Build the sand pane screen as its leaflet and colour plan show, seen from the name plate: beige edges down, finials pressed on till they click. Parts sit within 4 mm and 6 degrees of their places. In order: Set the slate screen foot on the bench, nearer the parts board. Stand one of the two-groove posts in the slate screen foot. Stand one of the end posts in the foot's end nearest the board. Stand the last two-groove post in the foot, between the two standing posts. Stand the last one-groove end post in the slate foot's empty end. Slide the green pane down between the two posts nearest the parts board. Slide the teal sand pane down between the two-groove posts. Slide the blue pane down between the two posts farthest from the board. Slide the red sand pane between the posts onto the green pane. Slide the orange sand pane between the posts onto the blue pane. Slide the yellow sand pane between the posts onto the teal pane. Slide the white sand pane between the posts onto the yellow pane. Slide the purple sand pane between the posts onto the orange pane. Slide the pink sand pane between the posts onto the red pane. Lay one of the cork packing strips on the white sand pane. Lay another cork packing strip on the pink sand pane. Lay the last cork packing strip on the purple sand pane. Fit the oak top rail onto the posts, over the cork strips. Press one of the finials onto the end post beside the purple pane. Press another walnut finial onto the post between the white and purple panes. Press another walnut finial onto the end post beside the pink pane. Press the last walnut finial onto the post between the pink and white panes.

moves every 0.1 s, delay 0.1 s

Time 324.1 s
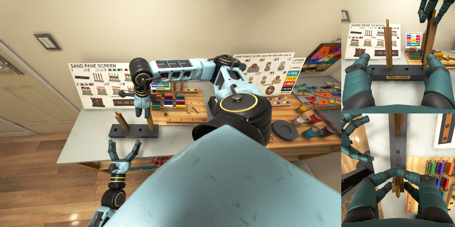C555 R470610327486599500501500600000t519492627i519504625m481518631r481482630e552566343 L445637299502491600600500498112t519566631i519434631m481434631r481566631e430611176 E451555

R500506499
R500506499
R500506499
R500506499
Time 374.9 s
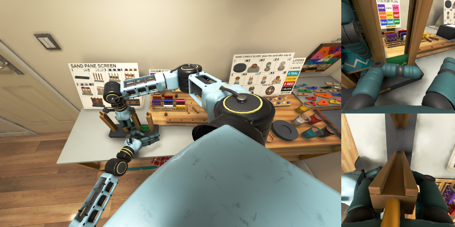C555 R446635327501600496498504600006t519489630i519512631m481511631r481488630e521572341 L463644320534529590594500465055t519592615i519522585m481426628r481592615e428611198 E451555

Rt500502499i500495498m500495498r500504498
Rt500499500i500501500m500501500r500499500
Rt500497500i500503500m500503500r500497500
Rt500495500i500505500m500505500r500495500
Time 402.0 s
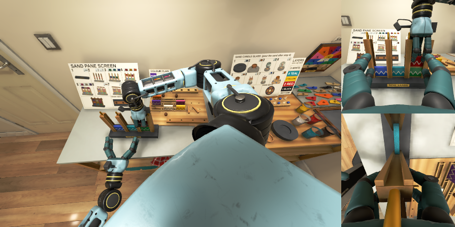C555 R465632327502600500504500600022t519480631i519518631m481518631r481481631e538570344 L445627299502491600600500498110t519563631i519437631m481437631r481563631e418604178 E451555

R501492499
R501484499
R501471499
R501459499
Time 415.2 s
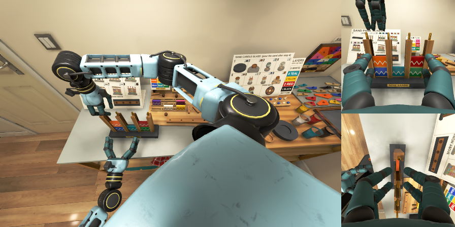C555 R427604327499600503498497600022t519481631i519519631m481520631r481481631e502559337 L445627299501491600600500499110t519563631i519437631m481437631r481563631e418605178 E451555

R501470499e498473499 L501470500e499473501
R501465499e498469499 L501465500e499471499
R501466499e498470499 L501466500e499471500
R501468500e499470499 L501468499e500472500
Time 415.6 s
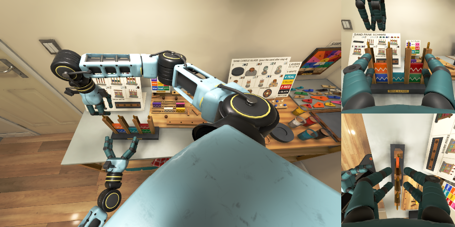C555 R427603327500600503498497600022t519481631i519519631m481520631r481481631e502560337 L445626299501491600600500499110t519563631i519437631m481437631r481563631e418605177 E451555

R501471500e499472499 L501471499e500472501
R501472500e499472499 L501471499e500472501
R501472499e499472499 L501472500e500472501
R501474499e499473499 L501474500e500472502
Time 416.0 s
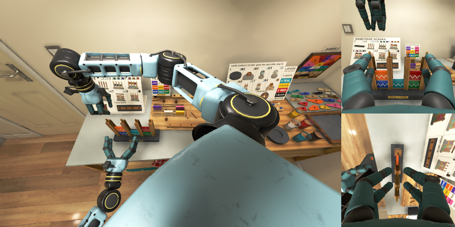C555 R427603327500600503498497600022t519481631i519519631m481520631r481481631e502560337 L445626299501491600600500499110t519563631i519437631m481437631r481563631e418605177 E451555

R501480499e499476499 L501480499e500474504
R501488499 L501488499
hold
hold
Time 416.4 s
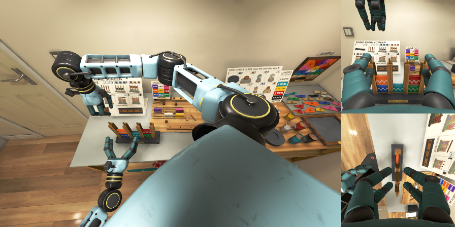C555 R427605327500600503498497600022t519481631i519519631m481520631r481481631e502560337 L445627299502491600600500498110t519563631i519437631m481437631r481563631e418605178 E451555

hold
R506502502
R513507505
R524515510
R534522515
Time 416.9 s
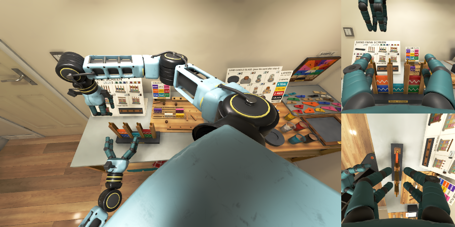C555 R429606328499600503498497600022t519481631i519519631m481520631r481481631e504560338 L445627299502491600600500498110t519563631i519437631m481437631r481563631e418604178 E451555

R545530520
R554536524501501500500
R560540526
R563542527
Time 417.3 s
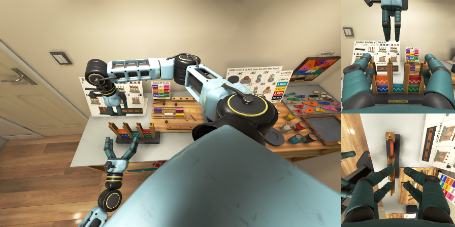C555 R442616334499600503499496600022t519481631i519519631m481520631r481481631e516563342 L445627299502491600600500498110t519563631i519437631m481437631r481563631e418604178 E451555

R564543528
R564543528501501499500
R564543528
R564543528
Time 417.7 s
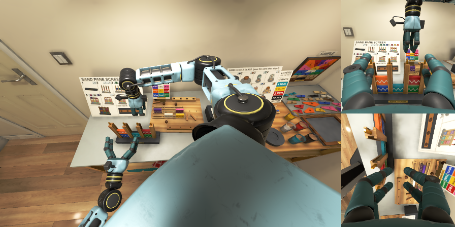C555 R462629343499600504499496600022t519481631i519519631m481520631r481481631e536567345 L445627299502491600600500498110t519563631i519437631m481437631r481563631e418604178 E451555

R564543528
R564543528501500499500
R563542528
R563543528502501499500
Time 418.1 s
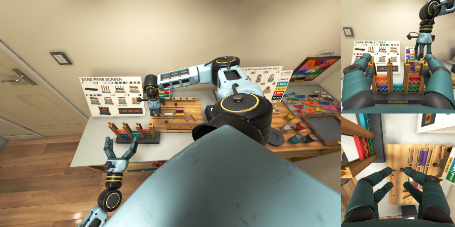C555 R482643352499600505500495600022t519481631i519519631m481520631r481481631e553566343 L445627299502491600600500498110t519563631i519437631m481437631r481563631e418604178 E451555

R563543528
R562542527
R559539525
R554535523
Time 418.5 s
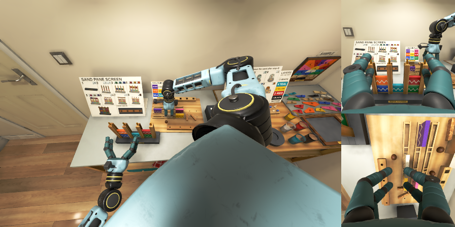C555 R501657361500600506501494600022t519481631i519519631m481520631r481481631e564564339 L445627299502491600600500498110t519563631i519437631m481437631r481563631e418604178 E451555

R544528519
R534521514502501500500
R523514509
R516510506
